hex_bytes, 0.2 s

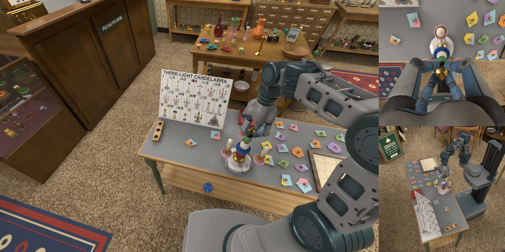R 255 523 415, 0 100 0, 49 0 -87, 22, tips 0 -21 158, 20 0 157, 0 20 158, -21 0 157. Base. Head 8 50. Camera 789, 0 77 64, 100 0 0

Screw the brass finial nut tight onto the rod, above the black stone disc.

8008008007FE7FF863F4B800800800800800800800800800800800800800800800800800
